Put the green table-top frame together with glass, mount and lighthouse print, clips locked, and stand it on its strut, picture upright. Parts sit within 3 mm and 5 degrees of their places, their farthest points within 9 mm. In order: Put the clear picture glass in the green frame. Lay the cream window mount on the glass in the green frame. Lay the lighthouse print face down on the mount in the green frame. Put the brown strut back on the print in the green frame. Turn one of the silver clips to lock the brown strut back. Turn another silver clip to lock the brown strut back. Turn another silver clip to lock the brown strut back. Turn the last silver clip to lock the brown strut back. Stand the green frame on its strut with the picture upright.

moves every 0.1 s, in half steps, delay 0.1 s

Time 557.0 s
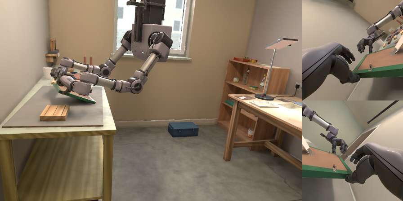C516 R350586620502560420525422442045t513514625i523574626m505575625r489540566l473538560e411579710 L372586584430560539539577450045t513486625i523425625m505426625r489460566l473462560e480579595

R511434497475498532500t508521496 L503434511484502535500t507480497
R517438500475498532500t507521496 L508440514485502536500t508480497
R530442508477498533500t507521496 L521444524484502538500t508480497
R544448514475498535500 L533448532482502539500
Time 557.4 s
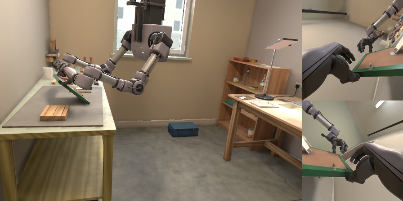C516 R351572621489547412544423453042t515518624i523574626m505575625r489540566l473538560e411580714 L374572584417547531520576439042t514483624i523425625m505426625r489460566l473462560e483580595

R556456524475498532500 L546456539484502538500t507480497
R566464528475498529500t506520496 L556466544484502535500
R569470531475496529500 L563474548485504534500
R573478533478496529500 L564480549485504534500
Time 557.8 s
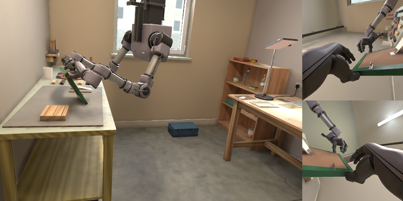C516 R362564628479530407562430464041t515519624i523574626m505575625r489540566l473538560e417584724 L384564590408530525503569428040t515481625i523425625m505426625r489460566l473462560e493585597

R573484533480496528500 L563486548485504531500
R574490534480496525500 L563490548487504529500
R574496534483496522500 L565496548490504527500
R574500534484496518500t507518497 L567500550491504522500
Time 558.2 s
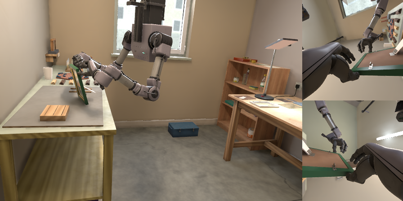C516 R373561635475516404574439471039t514520624i523574626m505575625r489540566l473538560e425587738 L396560597404516523491560420038t515479624i523425625m505426625r489460566l473462560e507590600

R576502536485496517500 L567504550493504518500
R578506536485496517500 L568508551493504518500t508485497
R576510533487496515500t509516498 L565512548493504518500t508486497
R571514531487496515500t509515498 L564516547493504518500
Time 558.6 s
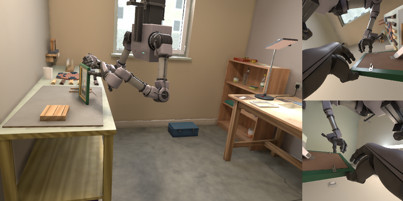C516 R389561645473502404583449476038t513522624i523574626m505575625r489540566l473538560e432585754 L412561607402502522482550415037t513478624i523425625m505426625r489460566l473462560e524592602

R567520530488494514500t510515498 L560522545493504518500t509487497
R562522527490494513500t511514498 L554524542493504515500t510488498
R548518518493496510500t512513498 L539520532496504510500t511489498
R532514508493496507500 L524516522498506507500t511490498
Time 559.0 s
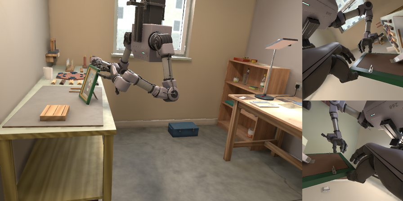C516 R402564653474493404588457479037t512522624i523574626m505575625r489540566l473538560e439581767 L424564615403493522477542412036t512477624i523425625m505426625r489460566l473462560e539591604

R518508499t513512498 L510508513t512491498
Rt514512498 L500504508501504501500t512491499
Rt512511498 Lt512490499
Rt513511498 Lt512490499
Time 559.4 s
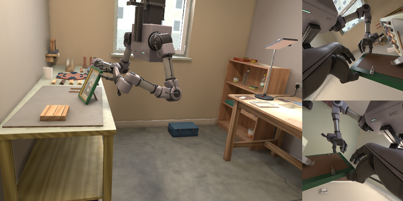C516 R404566654474490404589459480038t514522624i523574626m505575625r489540566l473538560e442580770 L427566616403491523475540412039t514479624i523425625m505426625r489460566l473462560e544590605

hold
R503500494t512511498 L497502503t512489499
R499500499t512511498 L500502500t512489499
R497500503t511510498 L502502496
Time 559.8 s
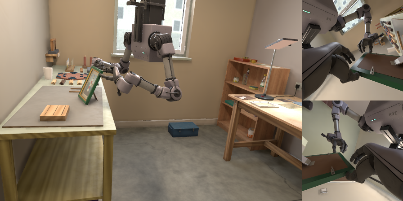C516 R404566654474490404589459480038t516522624i523574626m505575625r489540566l473538560e441580770 L427566616403490523475540412039t515479624i523425625m505426625r489460566l473462560e544590605

R497500508 L504502493
R497500514t508506499 L510500490t509493499
R498496521t504504500 L517496489t505496499
R504488524t500499500 L523488492t503500500
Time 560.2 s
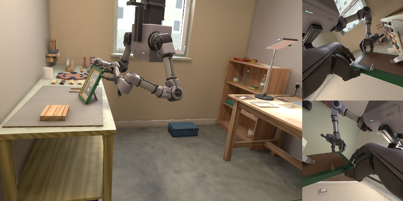C516 R403565656475490404589459481031t525529623i523574626m505575625r489540566l473538560e439578772 L429565614403490524475541412031t525472624i523425625m505426625r489460566l473462560e545588601

R511478526t493493501 L528478498t493506501
R504470518501498499500t491491501 L517470495500502497500t491509501
R479462504503494494500t492492501 L495464480503506494500t491508500
R453446492503490492500 L470452463506510492500t495505500
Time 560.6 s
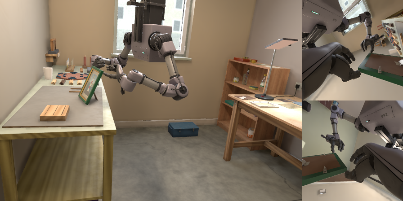C516 R404561661477492403589458482037t518522624i523574626m505575625r489540566l473538560e434569780 L433561612403492525474542413037t519478624i523425625m505426625r489460566l473462560e551582592

R439434486504490490500t498498500 L460440452506510489500
R438424487506490489500 L460428450505510487500
R442420492507490487500 L464422451506510486500
R445416495506490489500 L469420453506508486500
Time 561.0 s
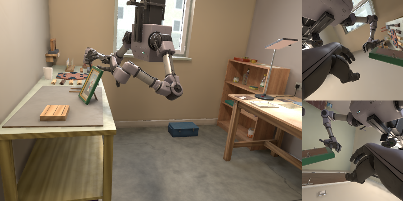C516 R392547658484497401587452487040t515519624i523574626m505575625r489540566l473538560e422565776 L425548603405499532471547417040t515481624i523425625m505426625r489460566l473462560e541579581

R449412499506492489500 L473416457507506487500
R459418501504494490500 L480422461506506489500
R467426504504494490500 L485430467504506490500
R477450502503496494500 L491454479503502494500
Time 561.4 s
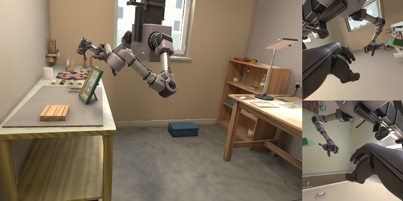C516 R382529658490503401583446490040t515519624i523574626m505575625r489540566l473538560e410559772 L420531594408507538472553420040t515481624i523425625m505426625r489460566l473462560e530572569

R490476501 L497478491
L500496500
hold
hold
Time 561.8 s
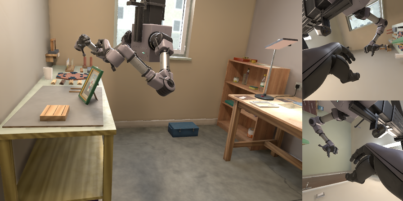C516 R381524658491504400583444490040t515519624i523574626m505575625r489540566l473538560e407557770 L420527593408508538472555421040t515481624i523425625m505426625r489460566l473462560e527570566

R500500500
hold
hold
hold
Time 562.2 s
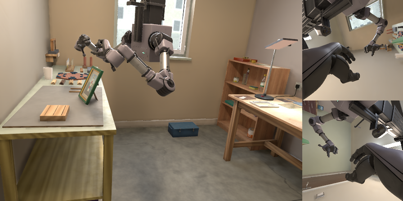C516 R381524658491504400583445490040t515519624i523574626m505575625r489540566l473538560e407557770 L419527593408508538472555421040t515481624i523425625m505426625r489460566l473462560e527570566

hold
hold
hold
hold
